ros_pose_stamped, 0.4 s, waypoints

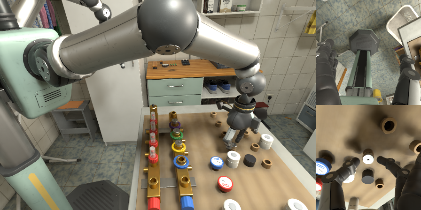R 349 -701 50, 0 0 -100, 94 -35 0, 34, tips 0 -27 145, 23 101 131, 0 25 146, -23 102 129. L 408 -47 239, 0 0 -100, 0 -100 0, 126, tips 0 76 145, 23 -74 147, 0 -74 147, -23 -74 147. Base. Camera -152 -726 482, 70 49 -52, 56 -83 -4
right_pose: {position: {x: 0.3494, y: -0.7011, z: 0.0499}, orientation: {x: 0.821, y: 0.570, z: 0.002, w: 0.001}}
right_gripper: {position: 0.0342}
right_thumb: {thumb_x: 0.0000, thumb_y: -0.0269, thumb_z: 0.1450}
right_index: {index_x: 0.0230, index_y: 0.1005, index_z: 0.1311}
right_middle: {middle_x: 0.0000, middle_y: 0.0250, middle_z: 0.1465}
right_ring: {ring_x: -0.0230, ring_y: 0.1025, ring_z: 0.1293}
left_pose: {position: {x: 0.4083, y: -0.0471, z: 0.2387}, orientation: {x: -1.000, y: 0.000, z: 0.001, w: 0.001}}
left_gripper: {position: 0.1261}
left_thumb: {thumb_x: 0.0000, thumb_y: 0.0757, thumb_z: 0.1449}
left_index: {index_x: 0.0230, index_y: -0.0741, index_z: 0.1465}
left_middle: {middle_x: 0.0000, middle_y: -0.0741, middle_z: 0.1465}
left_ring: {ring_x: -0.0230, ring_y: -0.0741, ring_z: 0.1465}
base: {forward: 0.0000, left: 0.0000, turn_left: 0.000}

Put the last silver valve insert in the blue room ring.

right_pose: {position: {x: 0.3496, y: -0.7014, z: 0.0410}, orientation: {x: 0.822, y: 0.570, z: 0.001, w: 0.002}}
right_gripper: {position: 0.0345}
right_thumb: {thumb_x: 0.0000, thumb_y: -0.0275, thumb_z: 0.1449}
right_index: {index_x: 0.0230, index_y: 0.1037, index_z: 0.1279}
right_middle: {middle_x: 0.0000, middle_y: 0.0254, middle_z: 0.1464}
right_ring: {ring_x: -0.0230, ring_y: 0.1015, ring_z: 0.1302}
left_pose: {position: {x: 0.4085, y: -0.0471, z: 0.2387}, orientation: {x: -1.000, y: 0.000, z: 0.001, w: 0.001}}
